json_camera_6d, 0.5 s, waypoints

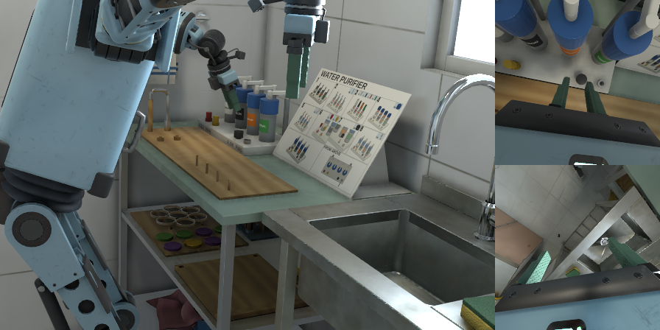R 85 -137 1149, -7 96 28, 19 -27 95, 110. L -41 -182 2057, 31 84 44, 44 29 -85, 30. Base. Camera 543, 6 -96 -28
{"right": {"position": [0.085, -0.137, 1.149], "rotation": [-0.980, -0.115, 0.164, 0.189, -0.266, 0.945], "gripper": 0.110}, "left": {"position": [-0.041, -0.182, 2.057], "rotation": [0.845, -0.458, 0.277, 0.435, 0.286, -0.854], "gripper": 0.030}, "base": [0.000, 0.000, 0.000]}

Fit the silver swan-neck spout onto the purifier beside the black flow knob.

{"right": {"position": [0.085, -0.137, 1.149], "rotation": [-0.980, -0.115, 0.164, 0.189, -0.266, 0.945], "gripper": 0.110}, "left": {"position": [-0.160, -0.303, 2.091], "rotation": [0.895, -0.234, 0.380, 0.436, 0.279, -0.856], "gripper": 0.030}, "base": [0.000, 0.000, 0.000]}
